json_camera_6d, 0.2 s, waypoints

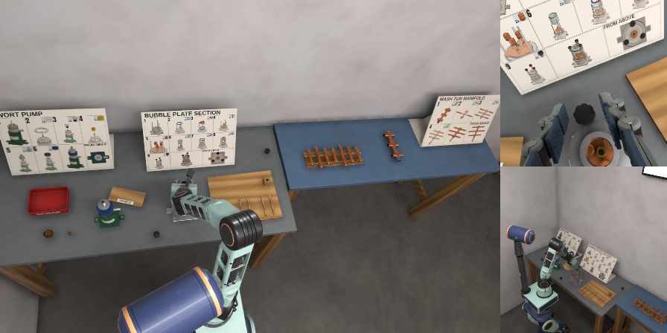R -272 70 1535, -16 -20 97, 98 4 17, 44. Base. Camera 1598, 18 -47 -86
{"arm": {"position": [-0.272, 0.070, 1.535], "rotation": [0.070, -0.980, -0.186, 0.985, 0.038, 0.169], "gripper": 0.044}, "base": [0.000, 0.000, 0.000]}

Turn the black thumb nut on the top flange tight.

{"arm": {"position": [-0.272, 0.067, 1.535], "rotation": [-0.026, -0.995, -0.100, 0.975, -0.047, 0.215], "gripper": 0.044}, "base": [0.000, 0.000, 0.000]}
